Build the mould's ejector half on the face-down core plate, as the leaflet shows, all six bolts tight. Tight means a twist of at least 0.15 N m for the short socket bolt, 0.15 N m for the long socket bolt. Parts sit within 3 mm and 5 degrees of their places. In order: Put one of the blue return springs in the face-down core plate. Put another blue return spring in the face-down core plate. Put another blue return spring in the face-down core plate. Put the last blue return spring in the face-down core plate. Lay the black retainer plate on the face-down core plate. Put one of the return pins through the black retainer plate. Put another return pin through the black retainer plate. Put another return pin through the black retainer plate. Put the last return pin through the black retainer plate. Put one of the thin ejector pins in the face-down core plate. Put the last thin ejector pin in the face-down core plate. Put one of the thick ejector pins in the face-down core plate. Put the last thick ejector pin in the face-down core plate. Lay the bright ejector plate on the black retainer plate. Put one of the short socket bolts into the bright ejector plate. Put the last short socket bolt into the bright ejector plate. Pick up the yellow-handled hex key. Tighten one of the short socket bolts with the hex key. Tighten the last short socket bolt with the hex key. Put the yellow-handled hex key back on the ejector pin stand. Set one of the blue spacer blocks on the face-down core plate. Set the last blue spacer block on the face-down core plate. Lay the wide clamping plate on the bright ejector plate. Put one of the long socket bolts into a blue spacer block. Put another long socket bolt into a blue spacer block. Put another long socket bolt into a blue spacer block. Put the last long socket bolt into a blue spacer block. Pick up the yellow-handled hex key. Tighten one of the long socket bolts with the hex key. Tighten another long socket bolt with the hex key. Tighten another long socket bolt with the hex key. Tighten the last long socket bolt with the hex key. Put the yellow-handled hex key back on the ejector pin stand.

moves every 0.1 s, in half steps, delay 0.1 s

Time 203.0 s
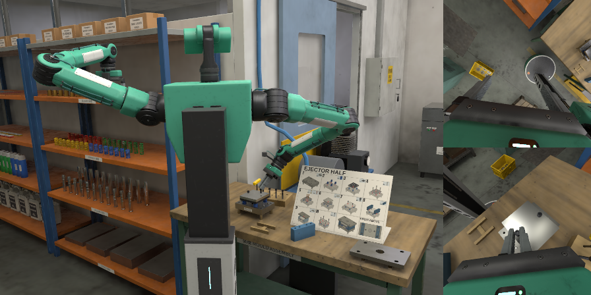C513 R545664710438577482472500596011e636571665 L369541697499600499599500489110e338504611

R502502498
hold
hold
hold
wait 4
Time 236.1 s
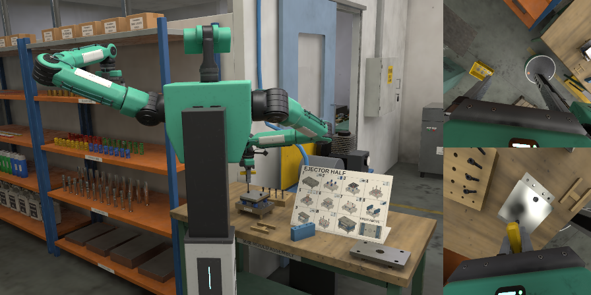C513 R530658723500600500512500401015e614587685 L369541697499600499599500489110e338504611

R502490498500480500500
R502490498500480500500
R502492498500446500500
R502496498502408500500
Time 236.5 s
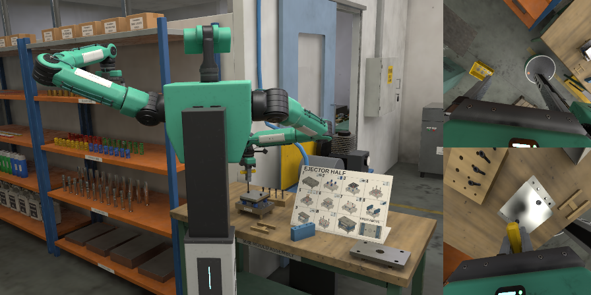C513 R530656723500600500531500405015e614586686 L369541697499600499599500489110e338504611

R500498498502390500500e498468518
R500498498500386500500
R500496500500386500500
R502498498500386500500e496470517
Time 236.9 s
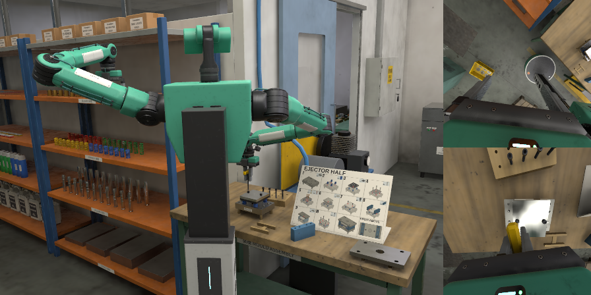C513 R530656723500600500595500468015e614578690 L369541697499600499599500489110e338504611

R500498498500386500500
R500498498500386500500
R500498496500386502500e496470515
R502498498500386502500
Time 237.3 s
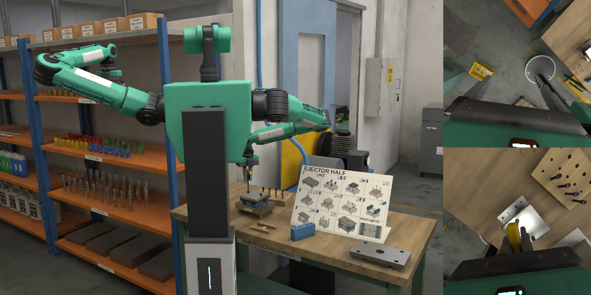C513 R530656723500600500591500542015e613574692 L369541697499600499599500489110e338504611

R502498498500386500500
R502498496500384500500
R502498496500386500500e492470515
R502498496500386500500
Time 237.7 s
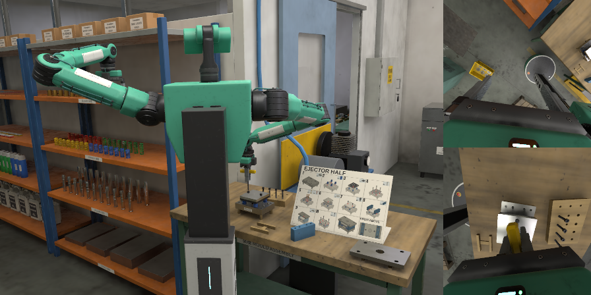C513 R530656723500600500527500596015e612568695 L369541697499600499599500489110e338504611

R502498498500384500500
R502498496500384502500e489472513
R504498496500386500500
R504498498500386500500
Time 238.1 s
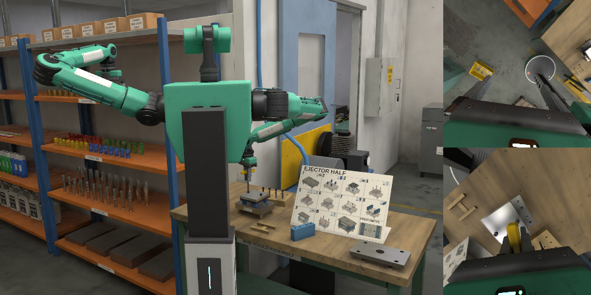C513 R530656723500600500444500583015e610562698 L369541697499600499599500489110e338504611

R502498498500384500500
R504498498500384500500e489474511
R504498498500386500500
R502498498500388500500
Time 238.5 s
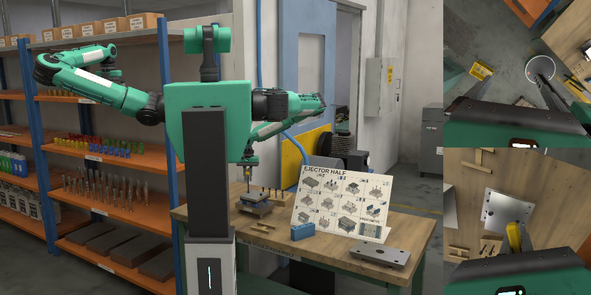C513 R530656723501600500401501510015e608556700 L369541697499600499599500489110e338504611

R502498498500386500500e487472512
R504498498500394500500
R502498500500432500500
hold
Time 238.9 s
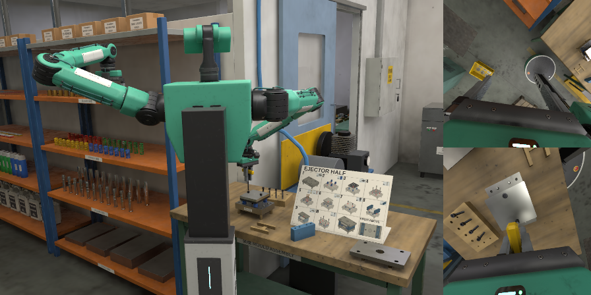C513 R530656723501600500423500436015e606551703 L369541697499600499599500489110e338504611

hold
R502498498500500500500
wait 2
R502500498
R502504498
